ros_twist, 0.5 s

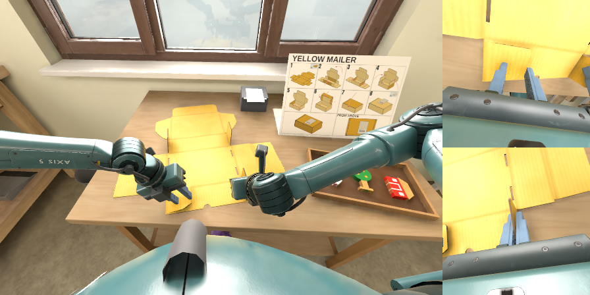R 396 -121 800, 64 4 -77, 4 -100 -1, 2. L 378 65 786, 1 -37 -93, 3 -93 37, 33. Base. Head -8 46. Camera 108 -11 1258, 69 -10 -72, -14 -99 0

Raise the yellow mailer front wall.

right_twist: {linear: {x: 0.015, y: 0.001, z: 0.006}, angular: {x: -0.02, y: 0.34, z: 0.00}}
right_gripper: {position: 0.000}
left_twist: {linear: {x: 0.018, y: -0.009, z: 0.095}, angular: {x: 0.50, y: 0.06, z: 0.22}}
left_gripper: {position: 0.031}
cmd_vel: {linear: {x: 0.000, y: 0.000}, angular: {z: 0.000}}
head: {pan: 0.00, tilt: 0.00}
